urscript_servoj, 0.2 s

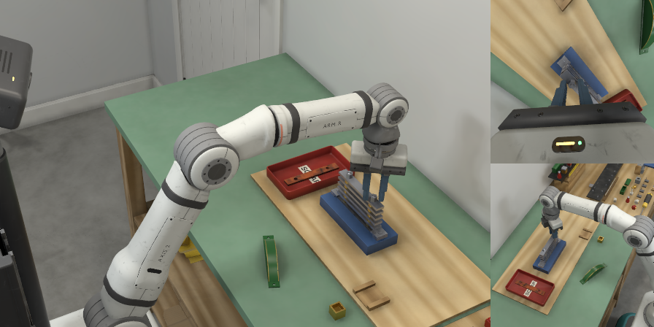R joints 3 25 70 0 85 -57, 635 -28 130, 0 0 -100, -81 58 0, 21. Torso joints 294. Base. Camera -149 -980 1154, 36 70 -62, 89 -46 -1
servoj([0.0474, 0.4374, 1.2284, -0.0014, 1.4782, -0.9968])
rq_move(206)
set_torso([0.294])
set_base([0.000, 0.000, 0.0000])

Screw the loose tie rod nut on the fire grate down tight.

servoj([0.0468, 0.4373, 1.2293, -0.0026, 1.4766, -1.5293])
set_base([0.000, 0.000, -0.0002])
